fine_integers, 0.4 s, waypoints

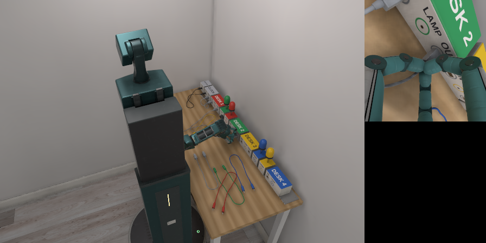R 162 -529 39, 2 -67 -74, -88 -37 32, 0, tips 0 -10 137, 5 3 135, -9 5 138. Base. Camera -904 149 1287, 71 -23 -67, -34 -94 -4
16193,-52861,3901,21286,-12480,5008,20,0,-960,13745,463,267,13501,-887,512,13793,0,0,0

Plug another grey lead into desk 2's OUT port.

16204,-52868,3798,21126,-12401,5074,2163,0,1346,11653,-1924,-1125,10708,1927,-1096,10498,7,0,1
